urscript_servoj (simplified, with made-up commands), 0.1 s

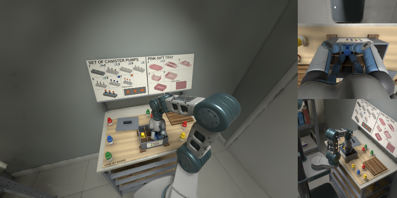R joints 39 -62 -7 132 -5 61 -19, 394 2 99, -11 0 -99, 69 72 -8, 22, tips 0 -20 156, 20 0 157, 0 21 157, -21 0 156. Torso joints 578. Base. Camera 25 144 705, 78 -18 -60, -22 -97 0
servoj([0.6768, -1.0743, -0.1240, 2.3113, -0.0892, 1.0590, -0.3250])
rq_move(220)
set_thumb([0.000, -0.020, 0.156])
set_index([0.020, 0.000, 0.157])
set_middle([0.000, 0.021, 0.157])
set_ring([-0.021, 0.000, 0.156])
set_torso([0.578])
set_base([0.000, 0.000, 0.0000])

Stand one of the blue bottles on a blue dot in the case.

servoj([0.6767, -1.0736, -0.1302, 2.3055, -0.0910, 1.0709, -0.3234])
rq_move(219)
set_thumb([0.000, -0.021, 0.155])
set_index([0.021, 0.000, 0.156])
set_middle([0.000, 0.021, 0.156])
set_base([0.000, 0.000, 0.0004])
